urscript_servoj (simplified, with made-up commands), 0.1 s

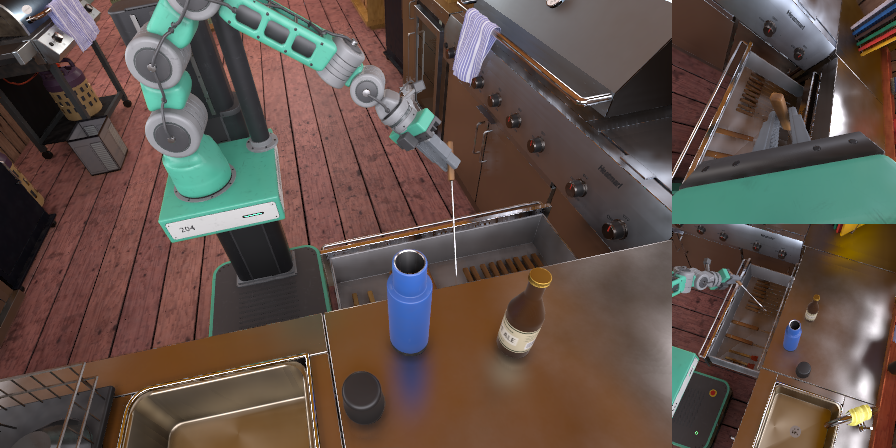R joints -84 11 23 101 14 3 -52, 209 593 932, 32 62 -72, 66 40 64, 19. Torso joints 499. Camera 904 281 1523, -70 3 -71, 17 98 -13
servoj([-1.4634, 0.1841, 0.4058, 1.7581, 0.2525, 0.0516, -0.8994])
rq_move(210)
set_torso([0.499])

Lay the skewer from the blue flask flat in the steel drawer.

servoj([-1.5024, 0.3176, 0.4422, 1.6861, 0.2508, -0.0161, -1.0316])
rq_move(253)
